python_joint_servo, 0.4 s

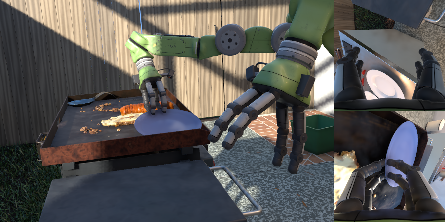R joints 23 35 47 16 98 -154 -49, 585 -276 937, -11 57 -81, -15 80 58, 0, tips 19 -12 144, 18 2 144, -18 2 144, -18 -11 146. L joints 16 -30 81 82 46 -128 48, 509 316 999, 48 13 -87, -82 -27 -50, 126, tips 18 74 147, 18 -74 147, -18 -74 147, -18 74 147. Torso joints 679. Camera 726 837 1212, -15 -96 -24, -98 17 -8
right.servo_j([0.398, 0.607, 0.821, 0.274, 1.707, -2.687, -0.853])
right.gripper.move(0.000)
right.move_thumb(0.019, -0.012, 0.144)
right.move_index(0.018, 0.002, 0.144)
right.move_middle(-0.018, 0.002, 0.144)
right.move_ring(-0.018, -0.011, 0.146)
left.servo_j([0.275, -0.532, 1.409, 1.430, 0.806, -2.233, 0.837])
left.gripper.move(0.126)
left.move_thumb(0.018, 0.074, 0.147)
left.move_index(0.018, -0.074, 0.147)
left.move_middle(-0.018, -0.074, 0.147)
left.move_ring(-0.018, 0.074, 0.147)
torso.move(0.679)

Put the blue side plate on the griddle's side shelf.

right.servo_j([0.384, 0.612, 1.104, 0.052, 1.818, -2.786, -0.687])
right.move_thumb(0.018, 0.016, 0.126)
right.move_index(0.018, -0.036, 0.112)
right.move_middle(-0.018, -0.036, 0.112)
right.move_ring(-0.018, 0.033, 0.111)
left.servo_j([0.277, -0.535, 1.405, 1.435, 0.805, -2.229, 0.834])
torso.move(0.680)
